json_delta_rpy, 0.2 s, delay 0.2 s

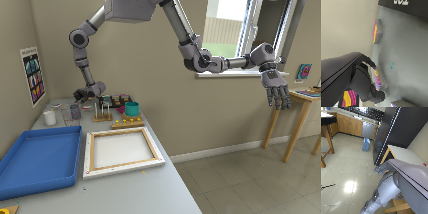R 557 -412 251, 28 -10 -95, -47 -88 -5, 96, tips 15 -12 123, 26 105 124, 5 106 125, -16 106 122, -40 102 103. L -279 397 22, -75 -5 -66, 15 -98 -10, 44, tips 15 -6 124, 24 -87 126, 5 -44 74, -11 -40 66, -27 -38 59. Base. Camera -204 -852 474, 39 84 -37, 92 -39 6

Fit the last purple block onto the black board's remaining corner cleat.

{"left": {"position": {"x": 0.2, "y": -0.3, "z": -1.4}, "grip": 0.33, "thumb": {"thumb_x": 0.0, "thumb_y": -7.4, "thumb_z": 0.0}, "index": {"index_x": -1.1, "index_y": 6.5, "index_z": 0.0}}}
